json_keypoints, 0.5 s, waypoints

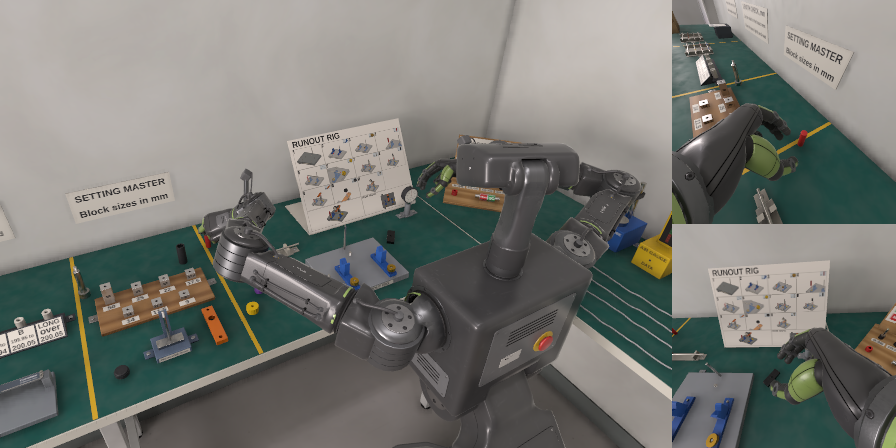R 499 -230 202, 16 62 -77, 97 -26 0, 36, tips 15 21 124, 24 72 125, 7 73 125, -10 40 66, -21 39 59. L 717 321 106, 62 -16 -77, -26 -97 0, 36, tips 15 -21 124, 24 -72 126, 6 -72 125, -10 -41 66, -22 -39 60. Base. Camera -386 585 882, 71 -42 -57, -49 -87 2
{"right": {"points": [479.0, -303.9, 294.4, 471.4, -222.5, 202.2, 525.7, -237.1, 201.9], "thumb": [14.7, 21.1, 124.2], "index": [23.6, 72.2, 125.3], "middle": [6.6, 72.5, 124.9], "ring": [-9.6, 40.3, 65.9], "little": [-21.0, 39.2, 59.3]}, "left": {"points": [643.0, 340.7, 198.6, 710.2, 294.0, 106.4, 724.6, 348.1, 106.5], "thumb": [15.4, -21.3, 124.0], "index": [23.6, -72.3, 125.6], "middle": [5.9, -72.2, 125.4], "ring": [-10.0, -40.5, 66.2], "little": [-21.6, -39.3, 59.6]}, "base": [0.0, 0.0, 0.000]}

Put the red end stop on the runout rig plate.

{"right": {"points": [479.2, -303.8, 294.4, 471.6, -222.4, 202.1, 526.0, -237.1, 201.8], "thumb": [14.8, 20.9, 124.3], "middle": [6.7, 72.4, 125.0], "ring": [-9.7, 40.7, 65.5], "little": [-21.2, 39.3, 58.9]}, "left": {"points": [696.3, 365.0, 167.2, 763.5, 318.4, 75.0, 777.9, 372.5, 75.2], "thumb": [15.5, -20.9, 124.0], "index": [24.4, -72.1, 125.5], "middle": [5.9, -72.6, 125.2], "ring": [-10.0, -40.5, 66.3], "little": [-21.4, -39.3, 59.7]}}
